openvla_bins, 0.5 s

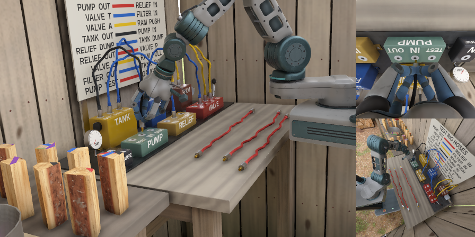R -111 -6 1330, -39 80 45, -89 -20 -40, 6, tips 0 -9 156, 9 0 156, 0 16 157, -17 0 157. Base. Camera 445, -7 -96 -26

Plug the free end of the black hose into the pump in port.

129 135 131 135 128 128 0 128 128 128 128 128 128 128 128 128 128 128 128 128 128 128
